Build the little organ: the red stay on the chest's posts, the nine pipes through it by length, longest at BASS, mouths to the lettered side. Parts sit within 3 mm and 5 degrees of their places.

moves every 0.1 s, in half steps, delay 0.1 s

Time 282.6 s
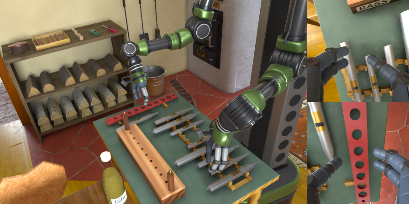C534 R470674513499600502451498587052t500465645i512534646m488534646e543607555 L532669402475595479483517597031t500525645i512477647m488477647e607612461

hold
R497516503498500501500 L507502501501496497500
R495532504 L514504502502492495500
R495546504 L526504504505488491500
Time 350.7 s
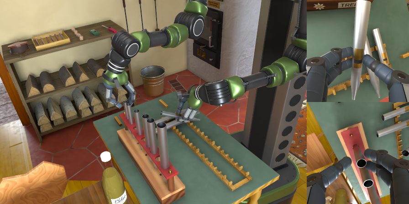C534 R458640459512599504596487525021t500481645i512519646m488519646e529592523 L510663464445581519491472596013t500515645i512485646m488485646e623610466

R512438497500512500500 L452458458490508569500
R527434492498522501500 L452458458488506569500
R553432480499534503500 L452458458485502568500
R578434469499542503500 L450458459485498568500
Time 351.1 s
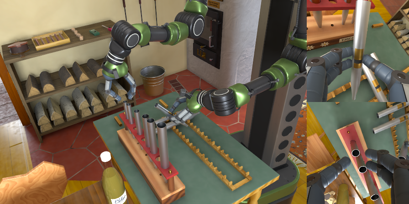C534 R459632459512599503597487521024t500479645i512520646m488520647e528591522 L503657458423561519504475597013t500515645i512485646m488485646e622610468

R597440458499544503500 L451460461482494567500
R605446455499544503500 L454460462482492566500
R597454458501538502500 L458464466480488562500
R585462465501534502500 L463466471481488555500
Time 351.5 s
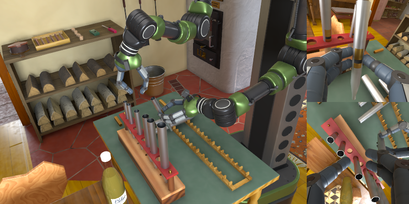C534 R474621452511599499599489496025t500479645i512521646m488521647e534592518 L494649451405527513510488599013t500515645i512485646m488485646e618611467

R567468474501528502500 L470470477483488545500
R551474481500522500500 L477476484485490535500
R531482490 L487484491491492524500
L494490496
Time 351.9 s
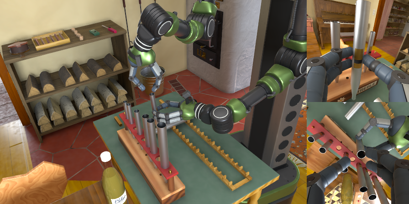C534 R484617448510600498598490482025t500479645i512521646m488521647e538591514 L489645447400505506506497600013t500515645i512485646m488485646e615611465

R506494499500502500500 L498496501498498505500
hold
L501498502
hold
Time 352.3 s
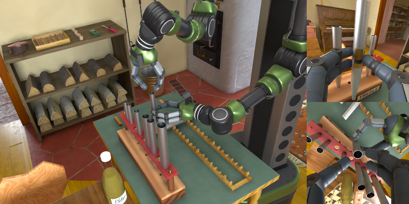C534 R486616447510599498597490479025t500479645i512521646m488521647e539591513 L488644446400500504504500600013t500515645i512485646m488485646e614612464

R501502502
R501512502 L501498502498500501500
R501526502500498500500 L499498503499500503500
R501536502500496500500
R501540502
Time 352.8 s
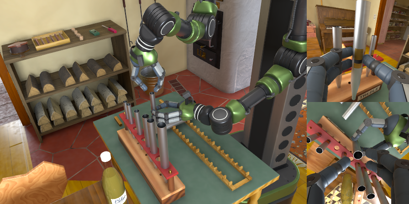C534 R486617447510599498597490479025t500479645i512521646m488521647e539591513 L488644446400500504504500600013t500515645i512485646m488485646e614612464

R501538502
R501532502498498501500
R501522502
R501514502t500503500i500496500m500496500
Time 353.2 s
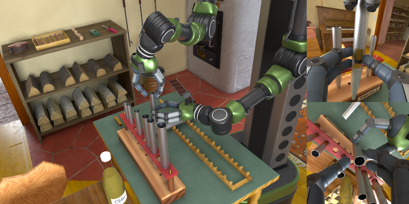C534 R485624446510599498598490481025t500479645i512521646m488521647e540592515 L488644446400499504504500600013t500515645i512485646m488485646e614612464

R499506503m500495500 L501498502
R497500503t500504500i500496500m500495500 L498496501
Rt500504500i500496500m500495500 L496496502
R495496502i500496500m500495500 L495496502
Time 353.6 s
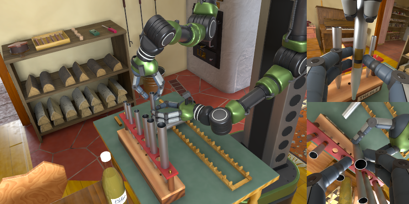C534 R485625446510599498598490481019t500481645i512518646m488517647e540593515 L488644446400499504504500600013t500515645i512485646m488485646e614612464

R495494502t500504500i500496500m500495500 L495496502
R495494502t500504500i500496500m500495500 L495496502t500489496i500511496m500510496
R495494502t500499500i500495500m500500499 L495494502t500496499i500504499m500504499
R495496502t500502499i500498499m500497498 Lt500501500i500499500m500499500
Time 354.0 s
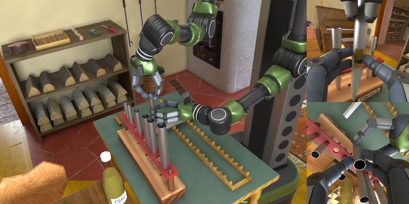C534 R484625447510599498598490482011t500485645i512514647m488513647e539592515 L487643446400499504504500600013t500515645i512485646m488485646e613612464

R495496502t500509496i500494497m500492496 L495494502t500502500i500498500m500498500
R495496502t500513495i500493497m500490497 Lt500503500i500497500m500496500
R495494502i500493497m500491497 L495494502t500504500i500496500m500496500
R495494502 Lt500507500i500493500m500493500
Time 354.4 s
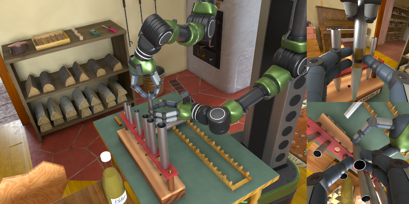C534 R483625447510599498598490481009t500486645i512512646m488511646e539592515 L486643446400499504504500600018t500518645i512483647m488483646e613612463

R490492502t500510496i500492497 L510496502
R485490505500498500500 L524498500
R482484504497494499500 L533498500501504493500t500502500
R482478504497488499500 L536498501504508485500
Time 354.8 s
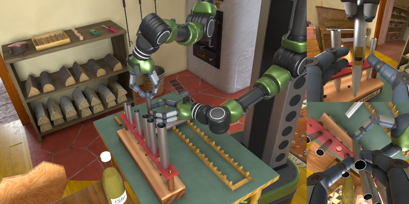C534 R482624447510599498598490481008t500486645i512512646m488512646e538591515 L486642447400499504504500600030t500524645i512477647m488477647e613612464

R482464504496478500500 L537498505509512472500
R482454504496470500500t500512495i500491496m500490496 L539500509513514461500
R480446505496462500500t500513495i500490496m500489496 L541502517514516449500
R479446503498456501500t500515493i500488495m500487495 L542506525515516442500
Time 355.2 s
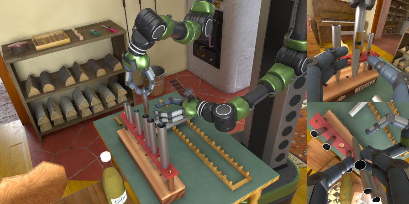C534 R479620447510599497599489491008t500486645i512512646m488512646e536591515 L492643447401510510509496599032t500525645i512476647m488476647e617611466

R476454500501454502500 L542510534513514437500
R475466498503458503500 L540514543511512433500
R478478495503464503500 L537518551510508430500
R480486494503472501500 L534522559508504430500
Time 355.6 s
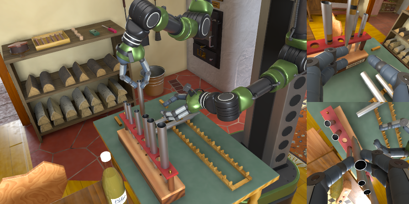C534 R475612447511599500598490514008t500487644i512512646m488511646e533589514 L499645451410540519514484598032t500525645i512476647m488476647e619611468

R475492489503482501500 L531524563505498429500
R469496485 L529528568503494430500
R467496484500496500500 L525530570502490431500
R470498487 L522534571498486433500
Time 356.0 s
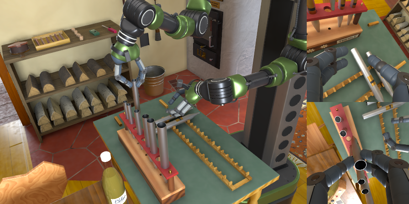C534 R471611445510599503596490526008t500487644i512512646m488511646e531586512 L504649461431569522507477597032t500525645i512476647m488476647e620611466

R479498492 L519538570497482435500
L516542569493476437500
L515546566492470440500
L512550560490466441500
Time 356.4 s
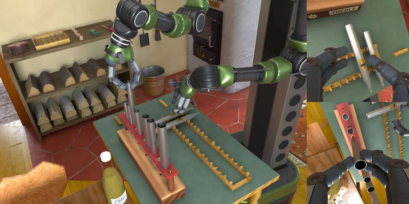C534 R467611443510599503596489527008t500487644i512512646m488511646e528583511 L507655470455587517493478597032t500525645i512476647m488476647e617611463

L511552552490462445500
L508552541490460450500
L504548529490464458500
L502542519492468468500
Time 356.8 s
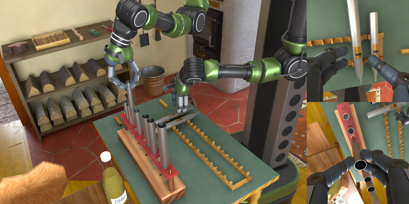C534 R467611443510599503596490527008t500487644i512512646m488511646e528583511 L510664479485599505467490594032t500525645i512476647m488476647e610612461

L502538510494478481500
L502534505495486489500
R503498501 L503524503
hold
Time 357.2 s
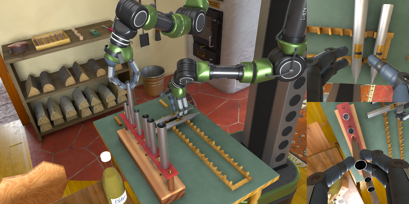C534 R467611443510599502596490527008t500487644i512512646m488511646e528583511 L510671481499600500454500589032t500525645i512476647m488476647e605612461

L501504502
hold
hold
hold
R501510502497500499500 L501512502
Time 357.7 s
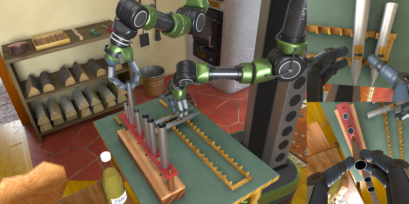C534 R467611443510599502596490527008t500487644i512512646m488511646e528583510 L510673481500600499453501588032t500525645i512476647m488476647e605612461

R502526504497502497500 L501528502
R502546504 L501542502502500499500
R502560504 L501548502
R501568502 L501544502
